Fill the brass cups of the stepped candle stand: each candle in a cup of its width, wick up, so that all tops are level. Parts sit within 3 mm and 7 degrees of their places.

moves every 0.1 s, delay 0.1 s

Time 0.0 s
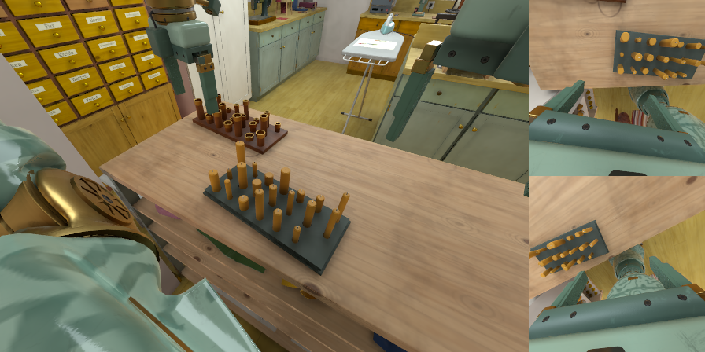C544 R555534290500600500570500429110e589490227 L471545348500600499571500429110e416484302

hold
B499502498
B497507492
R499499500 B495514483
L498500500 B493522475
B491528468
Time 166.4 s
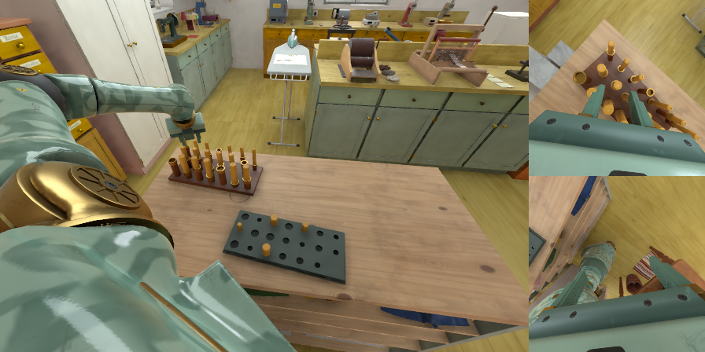C544 R617563219500600500570500429110e615521148 L441612405485591539594500535043e411535329

L532511455497501498500e497498497
L531511454497501499500
L532511454497500499500
L532512454497500499500
L532511455497500499500
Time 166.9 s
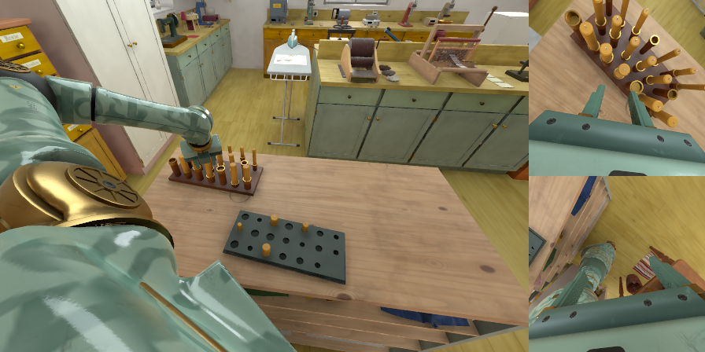C544 R617563219500600500570500429110e615521148 L458618380487593535594500535043e410533328

L532511455497500499500
L531511455
L531512456498500499500
L531512456497500499500
L530515456497500499500
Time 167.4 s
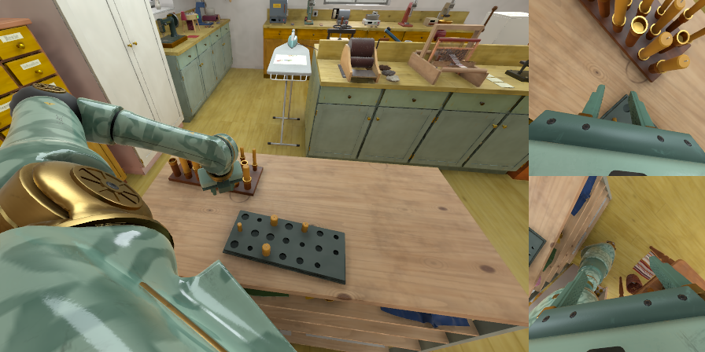C544 R617563219500600500570500429110e615521148 L475623356488594532594500535043e414542332

L528518458498500499500
L522519467498500499500
L514519479e515522503
L506516490
L502510497
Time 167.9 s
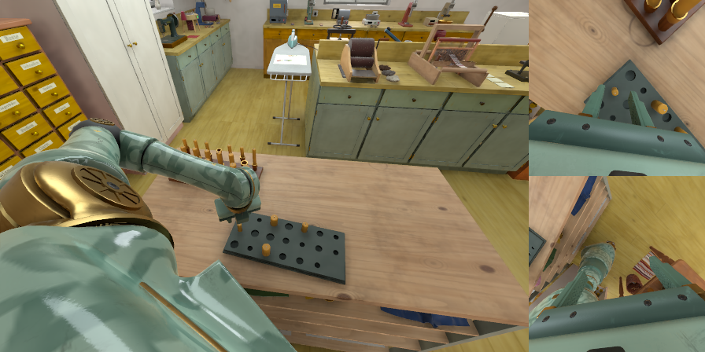C544 R617564219500600500570500429110e615521148 L487633339489595529594500534043e423560335

L500506499
hold
hold
hold
L499506501
L498513501
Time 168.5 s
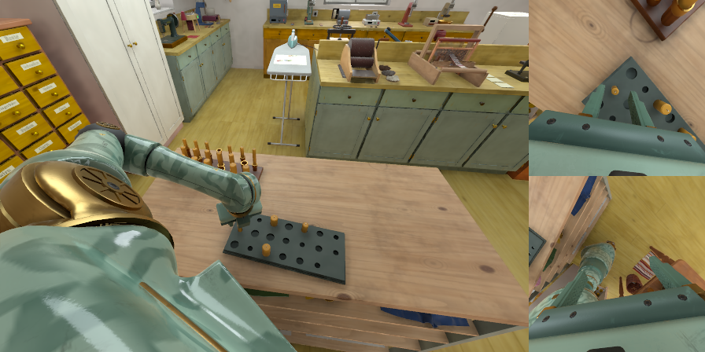C544 R617564219500600500570500429110e615521148 L487635339490595529594500534043e424562335

L498518500
L499519500
L500515500
L500508500
L499503499
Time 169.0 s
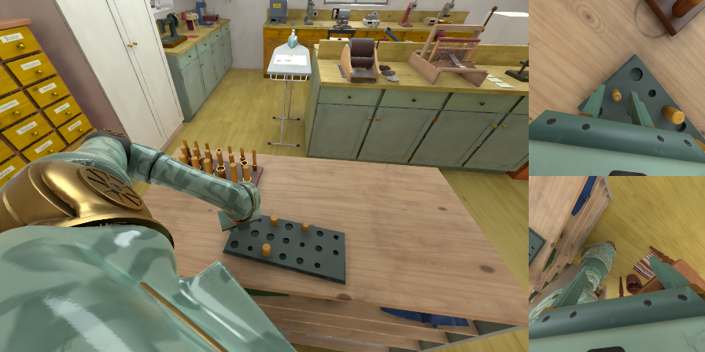C544 R617564219500600500570500429110e615521148 L487644339490595529594500534043e425566334

hold
hold
hold
L500499501500501500460
L500499501500501500460
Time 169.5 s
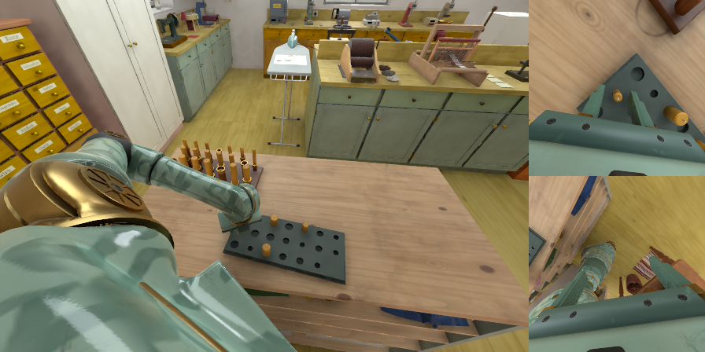C544 R617564219500600500570500429110e615521148 L486645339490595529594500534042e425566334

L500500500500500500472
hold
L500494499
L500484499
L500471502
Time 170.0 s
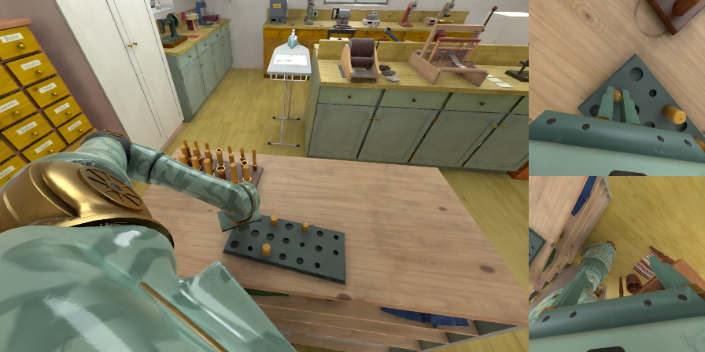C544 R617564219500600500570500429110e615521148 L486643339490595529594500534013e425566334

L499459505
L496455514500499500500
L491459526500498500500
L488466537500497500500
L486473544500497500500
